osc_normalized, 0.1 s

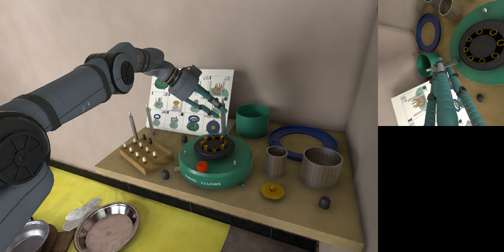R 833 8 176, 41 -60 -69, -91 -21 -36, 33. Base. Camera 118 -268 523, 77 44 -46, 45 -89 -11

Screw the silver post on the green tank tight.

[-0.002, -0.007, 0.002, 0.030, 0.022, 0.100, 0.48, 0.000, 0.000, 0.000]
